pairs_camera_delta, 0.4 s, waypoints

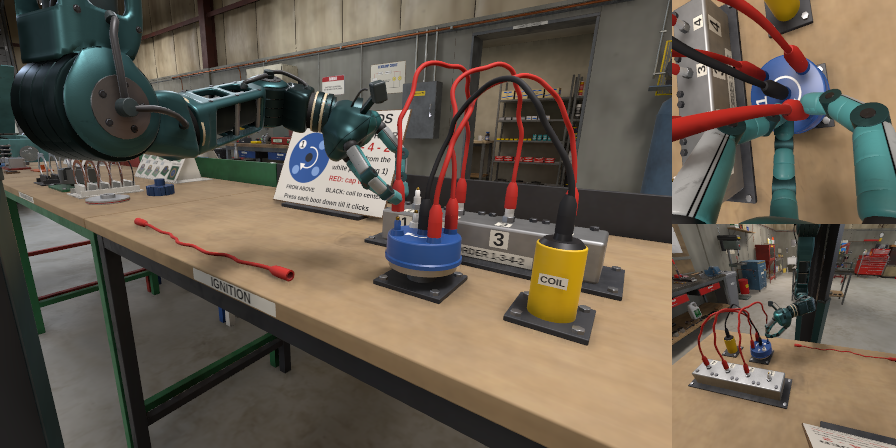R 93 -49 544, 62 79 -3, -79 62 -3, 7, tips 0 -4 152, 22 13 151, -5 3 152. Base. Camera 234, 0 -97 -25

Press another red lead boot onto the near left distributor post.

position x=+0 y=+19 z=+5 grip=+27 thumb thumb_x=+0 thumb_y=+29 thumb_z=-22 index index_x=-35 index_y=-20 index_z=-24 middle middle_x=+36 middle_y=-20 middle_z=-35 | base forward=+0 left=+0 turn_left=+0.0
